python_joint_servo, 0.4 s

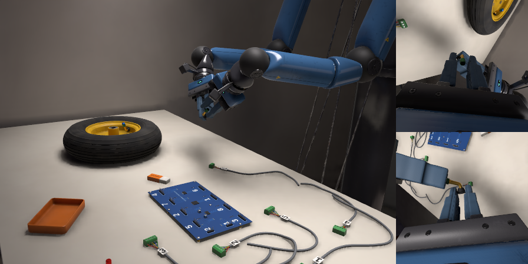R joints -4 11 84 42 -78 147, 551 -32 947, 21 68 -70, 62 -65 -44, 14. L joints -7 12 85 43 -78 -150, 560 6 974, 22 -70 -68, 32 -60 73, 22. Torso joints 800. Base. Camera 992 959 1222, -37 -88 -29, -92 38 2
right.servo_j([-0.075, 0.192, 1.461, 0.741, -1.366, 2.562])
right.gripper.move(0.014)
left.servo_j([-0.122, 0.218, 1.491, 0.757, -1.363, -2.621])
left.gripper.move(0.022)
torso.move(0.800)
base.move(0.000, 0.000, 0.000)

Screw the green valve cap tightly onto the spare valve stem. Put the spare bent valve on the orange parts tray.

right.servo_j([-0.075, 0.191, 1.463, 0.742, -1.368, 2.563])
right.gripper.move(0.000)
left.servo_j([-0.110, 0.209, 1.522, 0.758, -1.388, -2.614])
